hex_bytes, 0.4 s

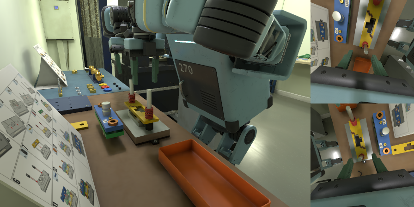R -105 136 733, 14 94 -31, -90 -1 -44, 56. L -31 136 579, 0 100 -1, 89 1 45, 56. Base. Camera 1226, 0 35 94, 100 -1 0

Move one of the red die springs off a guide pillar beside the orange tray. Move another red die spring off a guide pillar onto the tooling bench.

7D578B8668008008007DC7FD89686F81381E7FF7DC800800800
